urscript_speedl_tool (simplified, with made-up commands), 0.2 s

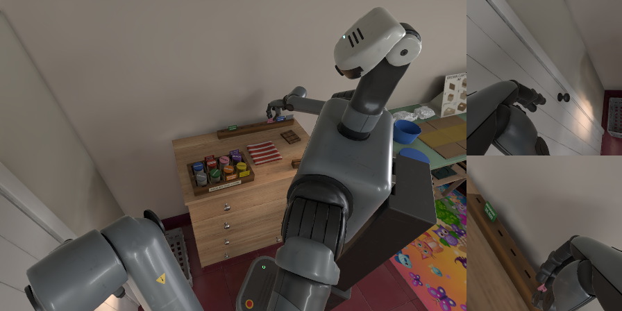R 241 800 1083, -5 100 3, -67 -6 74, 13, tips 17 32 124, 25 62 125, 6 62 125, -13 40 67. L -245 463 140, 0 100 0, 89 0 -45, 96, tips 17 13 122, 29 -106 123, 6 -107 125, -18 -107 121. Base. Camera 920, 2 72 70, 100 -2 0

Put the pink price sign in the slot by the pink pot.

right: speedl(in_tool([-0.114, 0.036, 0.007, 0.00, -0.06, 0.72]), a=5)
right: rq_move(219)
right: set_thumb([0.000, 0.000, 0.000])
right: set_index([0.000, 0.000, 0.000])
right: set_middle([0.000, 0.000, 0.000])
right: set_ring([0.000, 0.000, 0.000])
left: speedl(in_tool([0.000, 0.000, 0.000, 0.00, 0.00, 0.00]), a=5)
left: rq_move(0)
left: set_thumb([0.000, 0.000, 0.000])
left: set_index([0.000, 0.000, 0.000])
left: set_middle([0.000, 0.000, 0.000])
left: set_ring([0.000, 0.000, 0.000])
set_base([0.000, 0.000, 0.00])
